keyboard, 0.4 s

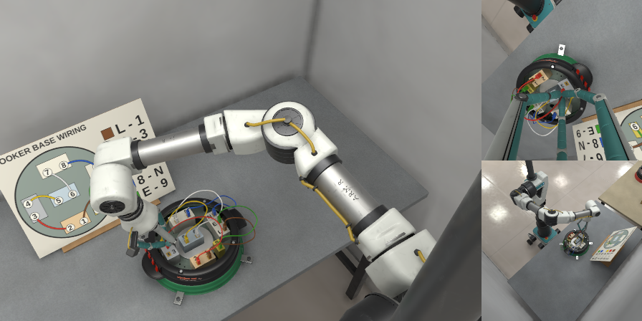R -172 983 562, 22 96 17, -84 10 53, 2, tips 0 -7 199, 6 3 198, -7 5 199. Base. Camera 1127, 1 77 64, 100 -1 0

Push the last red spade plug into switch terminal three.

> f4 x2
